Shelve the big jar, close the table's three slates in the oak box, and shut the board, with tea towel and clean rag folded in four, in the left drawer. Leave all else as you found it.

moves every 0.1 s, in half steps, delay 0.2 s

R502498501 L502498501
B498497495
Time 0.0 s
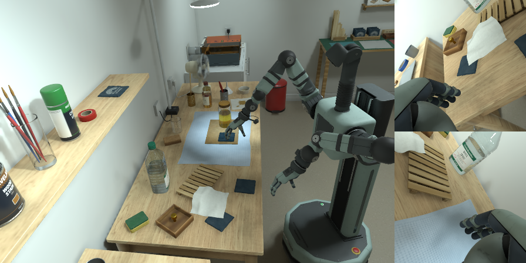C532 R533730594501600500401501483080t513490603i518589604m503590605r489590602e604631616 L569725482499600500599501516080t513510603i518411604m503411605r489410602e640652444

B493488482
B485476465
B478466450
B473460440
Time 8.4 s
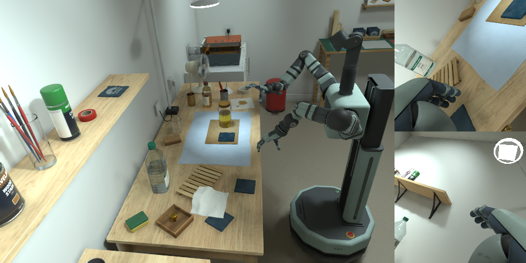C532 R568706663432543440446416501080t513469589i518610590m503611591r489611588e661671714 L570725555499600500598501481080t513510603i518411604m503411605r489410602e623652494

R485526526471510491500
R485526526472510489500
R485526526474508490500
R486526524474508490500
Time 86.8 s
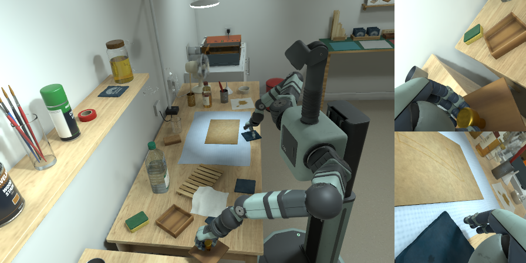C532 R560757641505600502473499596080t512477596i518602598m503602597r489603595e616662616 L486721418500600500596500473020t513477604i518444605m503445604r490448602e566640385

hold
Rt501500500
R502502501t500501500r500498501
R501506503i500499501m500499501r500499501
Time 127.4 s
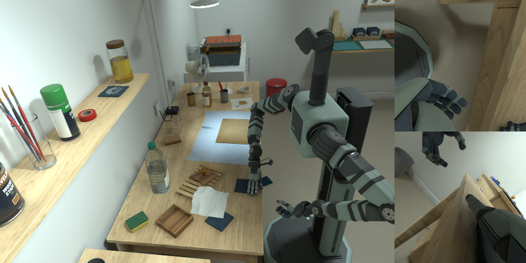C532 R550773530492596472474471408024t547587563i522620583m504628587r486621583e571712633 L568759488428500569499400500040t513488604i518435605m504435605r490433602e641691415

R508502484r499501499
R506502487i500500499m501498501
R506502492i500502497m501498501
Rm501499501
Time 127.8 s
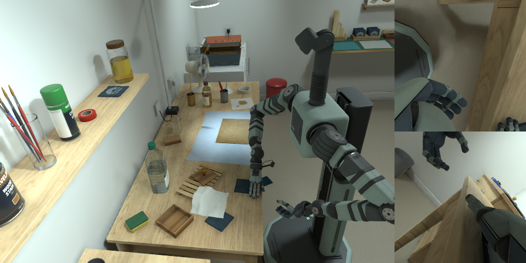C532 R551773526492596471474470408023t547587563i522619584m504628587r485622582e570714630 L568759488428500569499400500040t513488604i518435605m504435605r490433602e641691415

hold
Ri501502496
Ri501502496
R499490502503500499500i501502496m500498502
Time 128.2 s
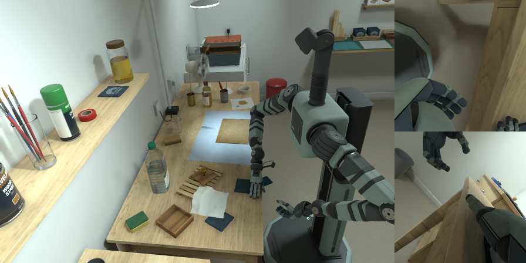C532 R551773526492596472474471408024t547587563i522620583m504629586r485622582e570714630 L568759488428500569499400500040t513488604i518435605m504435605r490433602e641691415

R496476503507500499500i501502496
R490460506512502499500i500500499m499500500
R483444507516504499500
R469440509518504500500m499502498
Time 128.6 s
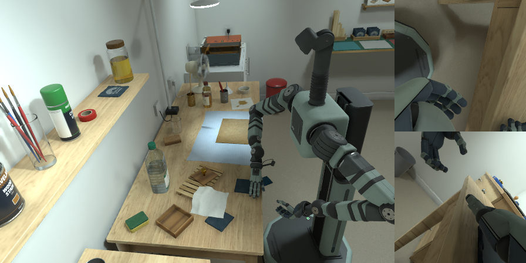C532 R550768526493597476473475407023t547587563i522620583m504627588r485622582e567711630 L568759488428500569499400500040t513488604i518435605m504435605r490433602e641691415

R451448510517504502500i500500499e451458481
R441456512518504504500i500500499e455458478
R439458511518506504500e455456474
R445464509515506505500i500503496
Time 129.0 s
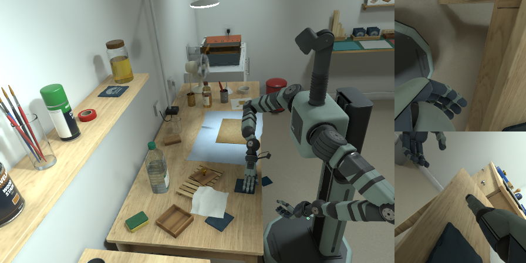C532 R540757529491599489471487405023t547587563i522617586m503629586r485622582e556702627 L568759488428500569499400500040t513488604i518435605m504435605r490433602e641691415

R459472507512502503500
R475482506508502502500
R489492504
R499498502i501503496
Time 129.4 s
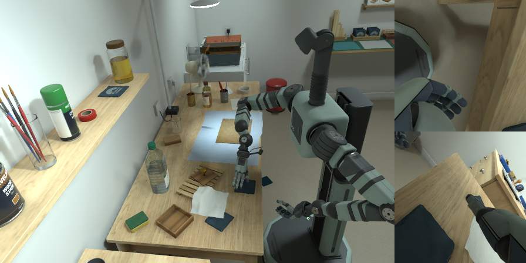C532 R531751531489599499468495405023t547587563i522617585m503629586r485622582e550694623 L568759488428500569499400500040t513488604i518435605m504435605r490433602e641691415

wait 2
Rt502499500i500501498
Rt515484509i499494505m500495505r500498502
Rt518460525i497483514m500486512r502492508
Rt501435537i496476517m500472517r503484513
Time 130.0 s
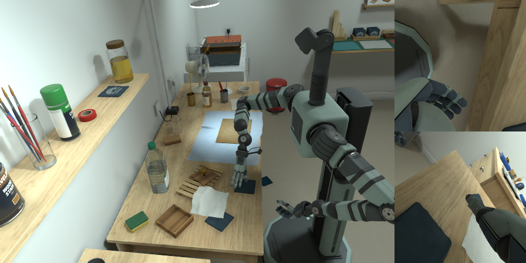C532 R530751531489599499468496405024t548587563i522618585m503629586r485622582e549694622 L568759488428500569499400500040t513488604i518435605m504435605r490433602e641691415

Rt465422535i497479512m500470514r503479515
Rt450436521i498486507m500477509r502482511
Rt463463506i499495502m500486503r502485507
Rt483480497r501489504
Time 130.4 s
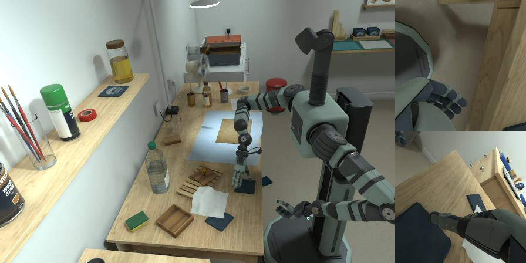C532 R530751531489599499468496405064t546518603i518591603m504600603r488604597e549694622 L568759488428500569499400500040t513488604i518435605m504435605r490433602e641691415

Rt491491498
R498498504t494497499i500499500m500497500r500495501
R494500504501500503500t495500500
R486504506503500504500t498504501i500497501m500496500r500496500
